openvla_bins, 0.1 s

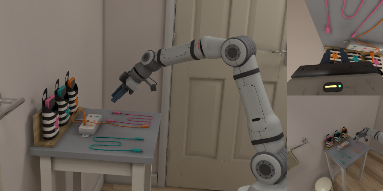R -120 7 1623, -69 65 32, 2 46 -89, 31. Base. Camera 1409, 3 -96 -28

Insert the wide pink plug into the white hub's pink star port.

130 129 135 118 137 131 71 128 128 128
